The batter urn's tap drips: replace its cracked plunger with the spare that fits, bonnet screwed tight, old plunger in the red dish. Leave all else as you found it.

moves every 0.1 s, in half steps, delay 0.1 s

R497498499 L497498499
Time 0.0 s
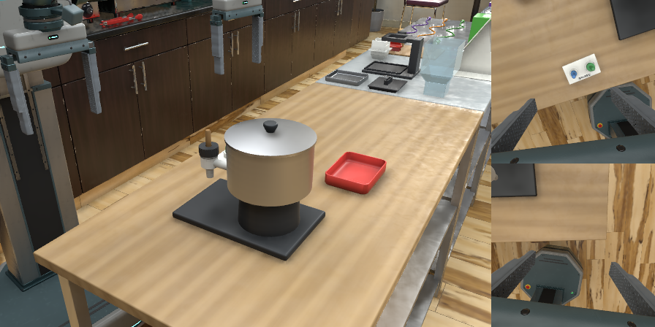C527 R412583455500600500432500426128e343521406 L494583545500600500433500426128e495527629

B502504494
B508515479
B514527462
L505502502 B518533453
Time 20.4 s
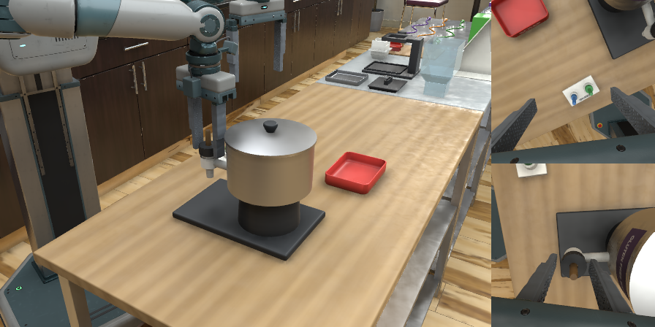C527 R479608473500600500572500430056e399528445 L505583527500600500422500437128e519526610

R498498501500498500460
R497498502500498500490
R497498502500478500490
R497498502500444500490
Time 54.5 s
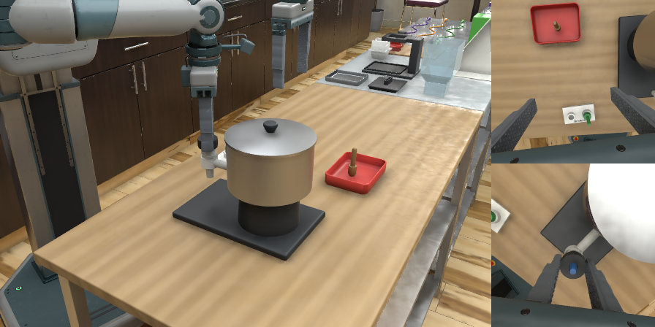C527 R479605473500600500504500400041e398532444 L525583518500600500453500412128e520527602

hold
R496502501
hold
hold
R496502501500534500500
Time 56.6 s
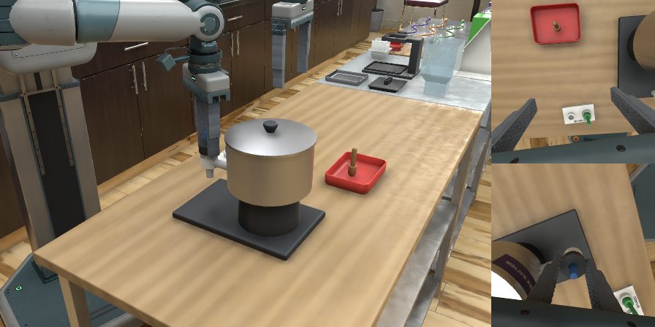C527 R479608473500600500462500593041e399532444 L525583518500600500453500412128e520526602

R496502501500640500500
R496502501500640500500
R496502501500642500500
R496502501500642500500
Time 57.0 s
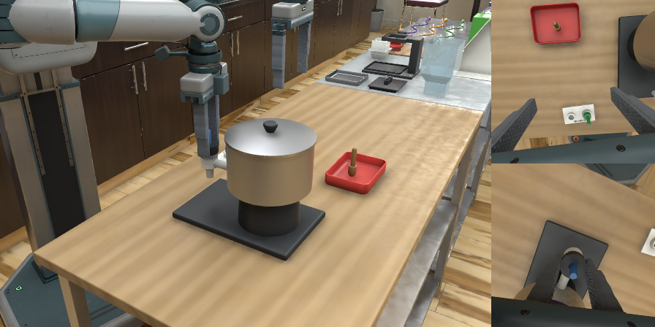C527 R479608473500600500542500591041e399531444 L525583518500600500453500412128e520526602

R496502501500642500500
R496502501500642500500e507494507
R496502501500642500500
R496502501500642500500
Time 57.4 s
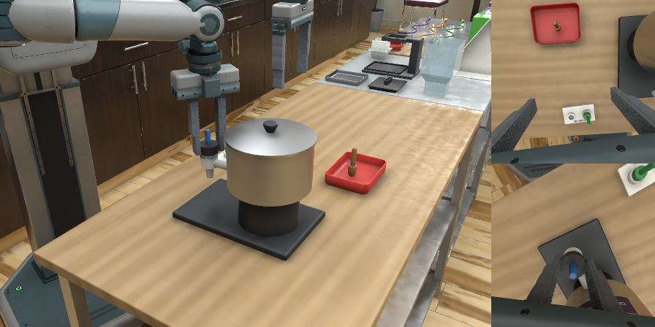C527 R479608473500600500596500530041e399530444 L525583518500600500453500412128e520526602

R496502501500638500500
R496502501500628500500
R496502501500612500500
R496502501500576500500
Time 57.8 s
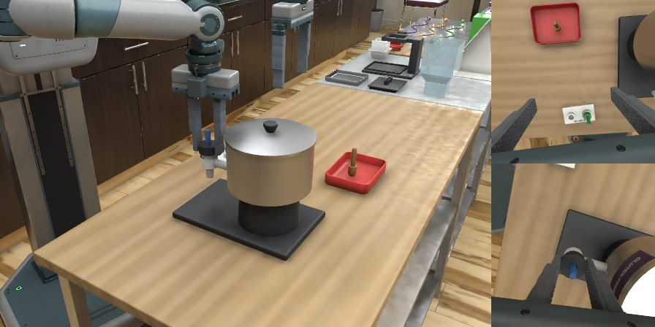C527 R479608473500600500587500452041e399529445 L525583518500600500453500412128e520526602

R496502501500540500500
hold
hold
hold
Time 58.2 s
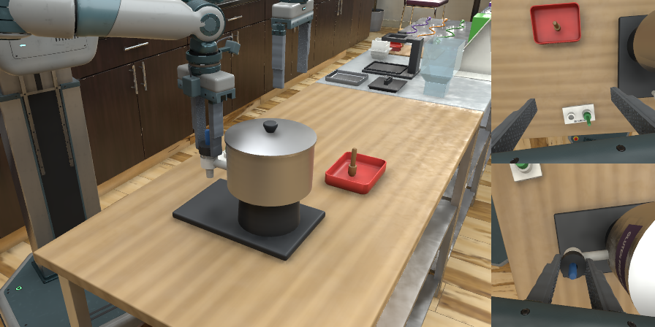C527 R479608473500600500567500426041e399528445 L525583518500600500453500412128e520526602

R496502501500500500515
hold
hold
hold
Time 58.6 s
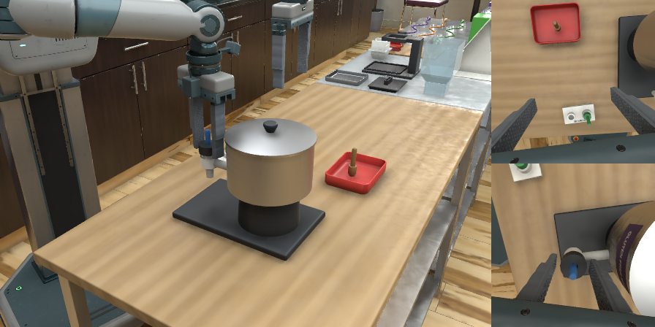C527 R479609473500600500567500425056e399528445 L525583518500600500453500412128e520526602

R497496500500494500500
R497496500500458500500
R498496501500418500500
R497498502500384500500
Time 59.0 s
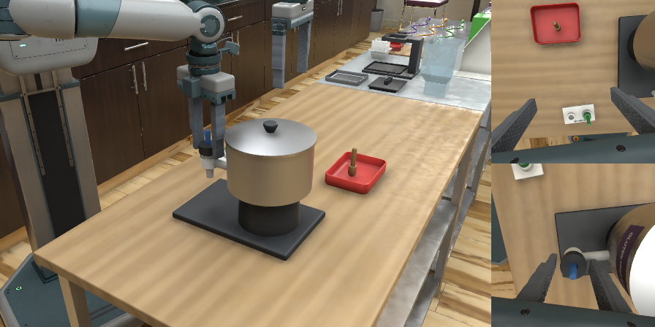C527 R479608473500600500571500430056e399528445 L525583518500600500453500412128e520526602

R497498502502368499500
R496498501502362499500
R497498500500360500500
R497496500499360498500
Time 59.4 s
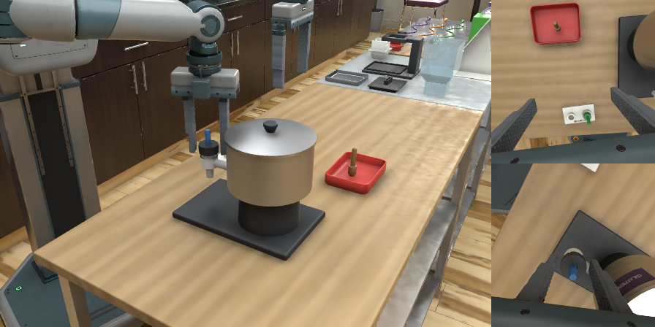C527 R479608473500600500600500495056e399530444 L525583518500600500453500412128e520526602

R498496501499360498500
R497498500500360500500
R496498501500360500500
R496498501500360500500
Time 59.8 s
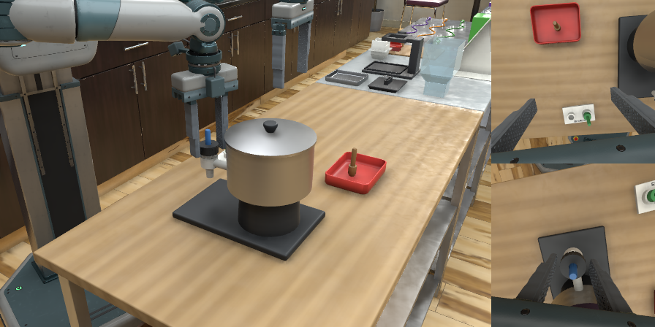C527 R479608473500600500571500570056e399531444 L525583518500600500453500412128e520526602

R496498501502360499500
R498498501502360499500
R498498501500360500500
R498496501500360500500
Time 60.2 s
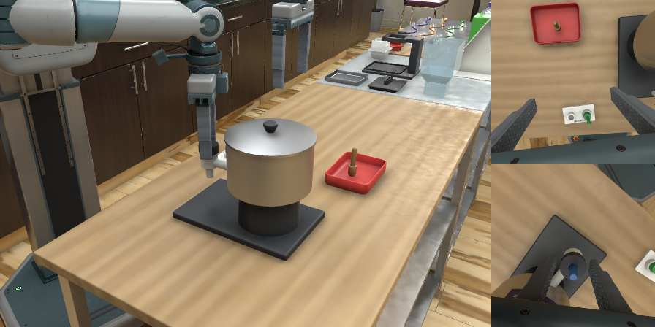C527 R479608473500600500496500600056e398532444 L525583518500600500453500412128e520526602

R497496500500360500500
R497496500500360500500
R497498500500360500500
R496498501500360500500
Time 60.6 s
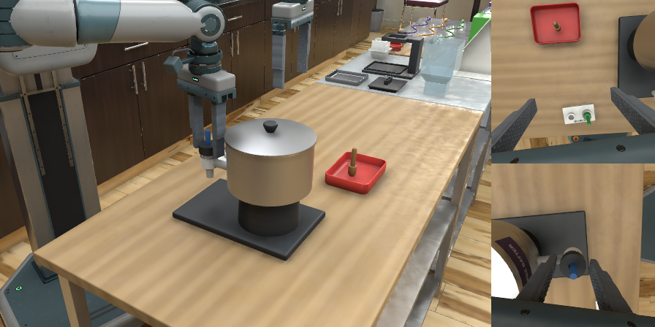C527 R479608473500600500424500565056e399533444 L525583518500600500453500412128e520526602

R496498501500360500500
R496498501502364499500
R498498501502374499500
R498498501500412500500
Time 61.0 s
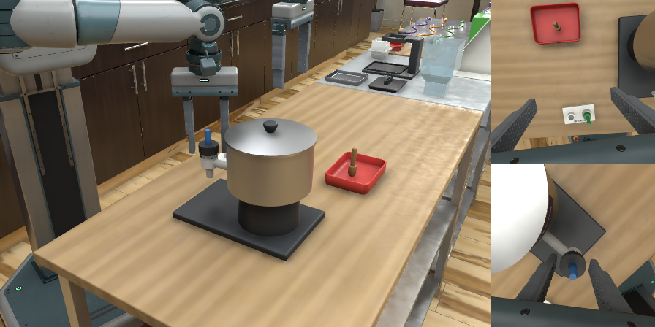C527 R479608473500600500401500488056e398533444 L525583518500600500453500412128e520526602

hold
hold
R496496501500498500460
R496498501500500500460
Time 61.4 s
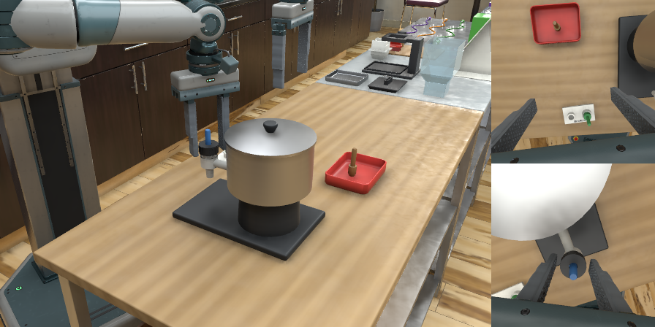C527 R479608473500600500413500451056e399533444 L525583518500600500453500412128e520526602

R496498501502500499460
hold
R496498501500506500500
R496498501500542500500
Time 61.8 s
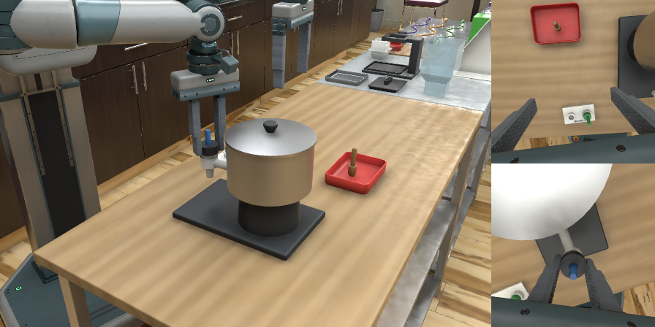C527 R479608473500600500413500451040e399533444 L525583518500600500453500412128e520526602

R496498501500584500500
R496498501500618500500
R496498501500632500500
R496498501500638500500
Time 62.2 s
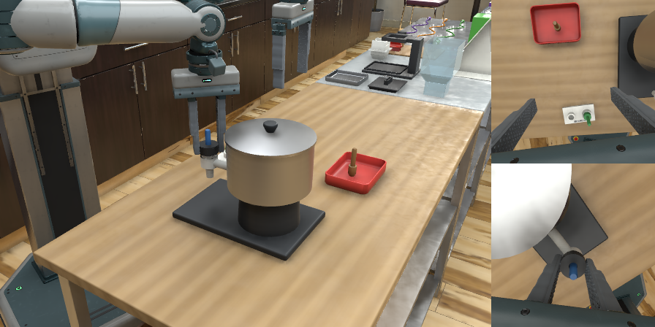C527 R479608473500600500401500488040e399533444 L525583518500600500453500412128e520526602

R496498501500640500500
R496498501500642500500
R496498501500642500500e503492505
R496498501500642500500
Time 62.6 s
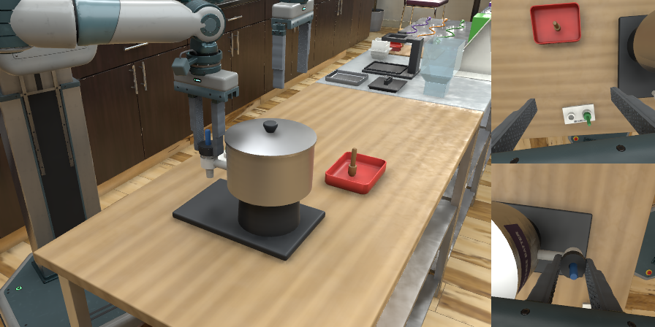C527 R479608473500600500423500564040e398533444 L525583518500600500453500412128e520526602

R496498501500640500500
R496498501500640500500
R496498501500640500500
R496498501500642500500
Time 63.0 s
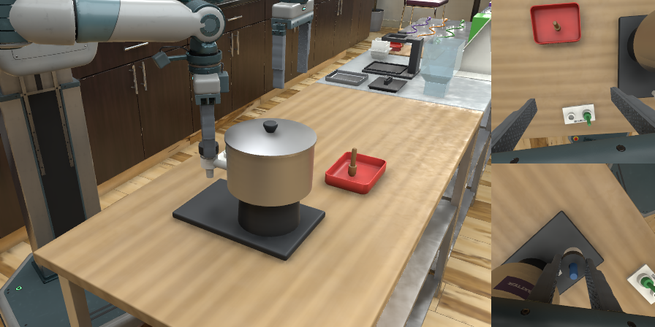C527 R479608473500600500496500600040e398531444 L525583518500600500453500412128e520527602

R496498501500640500500
R496498501500640500500
R496498501500640500500
R496498501500640500500
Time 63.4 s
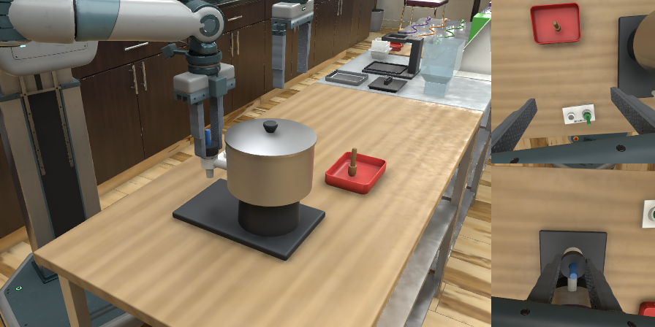C527 R479608473501600500571500570040e398530444 L525583518500600500453500412128e520527602

R496498501501640502500
R496498501501640502500
R496498501500640500500
R496496501500638500500
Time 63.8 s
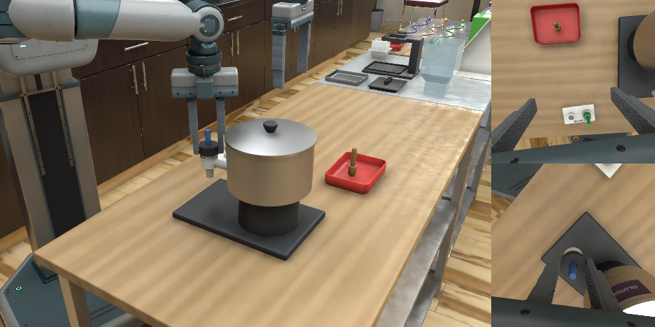C527 R479608473500600500600500495040e399529444 L525583518500600500453500412128e520527602

R496496501500628500500
R497496502501588502500
R497496502500546500500
hold
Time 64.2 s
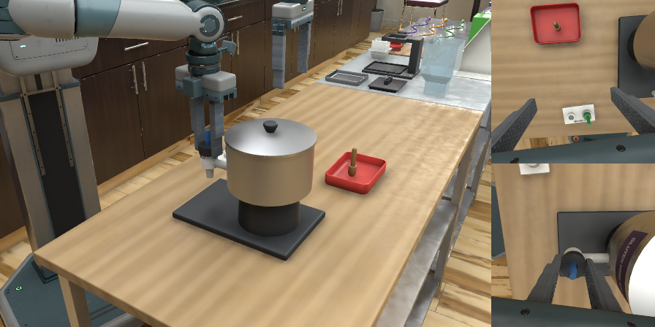C527 R479608473500600500571500429040e399528445 L525583518500600500453500412128e520527602

hold
hold
hold
R496496501500500500516
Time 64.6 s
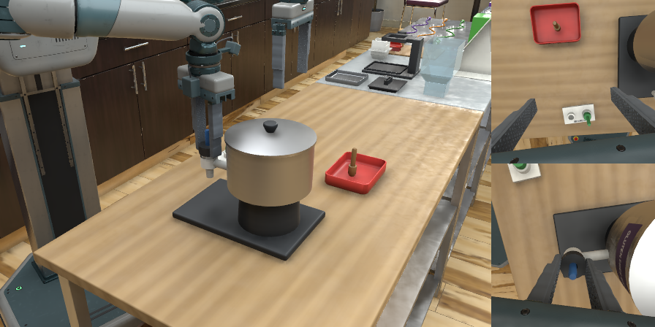C527 R479608473500600500566500425040e399528445 L525583518500600500453500412128e520527602

hold
hold
hold
R497500500500478500500
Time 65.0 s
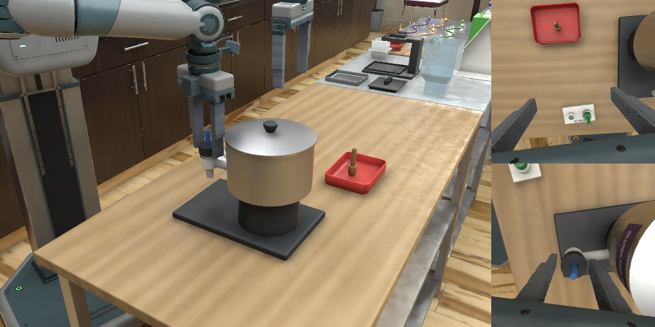C527 R479608473500600500566500425056e399528445 L525583518500600500453500412128e520527602

R497500500500436500500
R498498501500396500500
R498498501500374500500
R497498500500364500500
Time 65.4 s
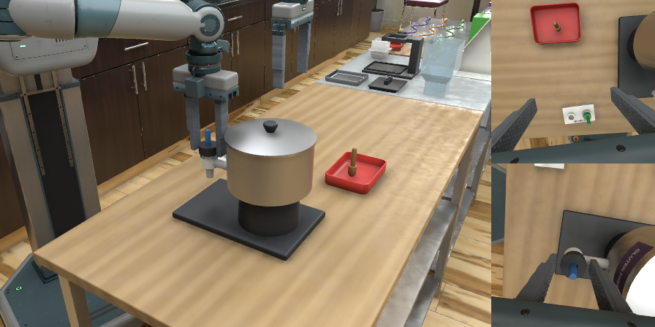C527 R479608473500600500590500456056e399529445 L525583518500600500453500412128e520527602

R496498501500362500500
R496498501500360500500
R496498501500360500500
R497498500500360500500
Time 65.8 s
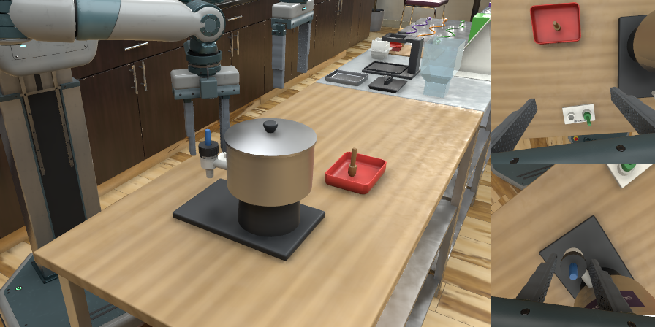C527 R479608473500600500594500535056e399530444 L525583518500600500453500412128e520527602

R497498500500360500500
R498498501502360499500
R497498502502360499500
R497498500502360499500
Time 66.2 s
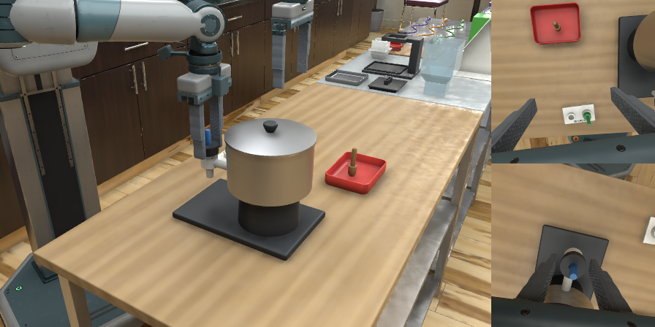C527 R479608473500600500537500593056e399531444 L525583518500600500453500412128e520527602

R497498500500360500500
R497498500500360500500
R497496502500360500500
R497496502500360500500
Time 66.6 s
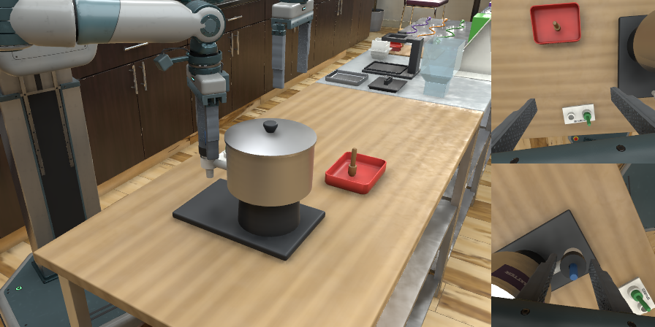C527 R479608473500600500457500590056e399532444 L525583518500600500453500412128e520527602

R496498501499360498500
R497498500500360500500
R497498500500360500500
R498498501500362500500
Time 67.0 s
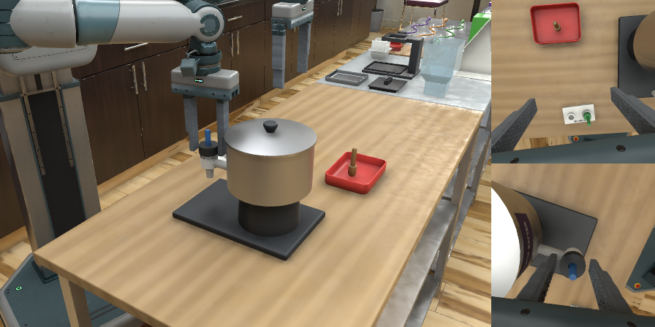C527 R479608473500600500404500529056e398533444 L525583518500600500453500412128e520527602

R497498502502364499500
R496498501500390500500
R496498501500432500500
hold
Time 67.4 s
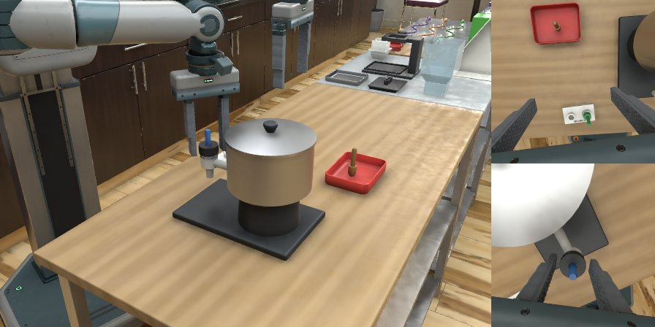C527 R479608473500600500410500457056e398534444 L525583518500600500453500412128e520527602

R498498501
R498498501500500500460
R497498500500500500460
R497498500500500500460
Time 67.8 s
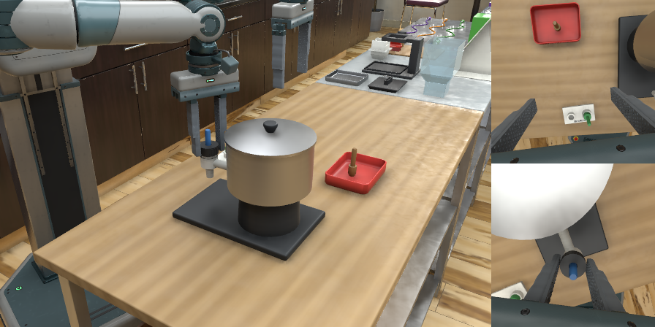C527 R479608473500600500413500451041e399534444 L525583518500600500453500412128e520527602

R496498501500500500490
R496498501500524500490
R496498501500564500490
R496498501500604500500
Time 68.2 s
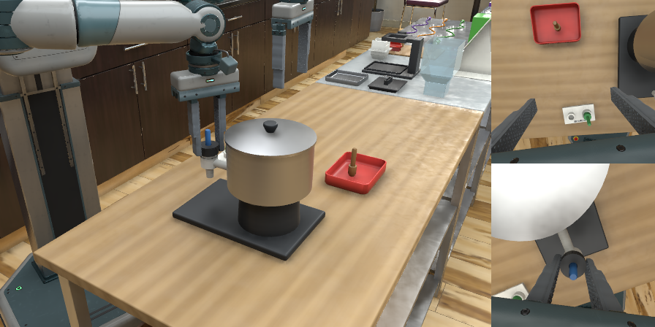C527 R479608473500600500410500457041e399534444 L525583518500600500453500412128e520527602

R496498501500626500500
R496498501500636500500
R496498501500638500500
R496498501500640500500
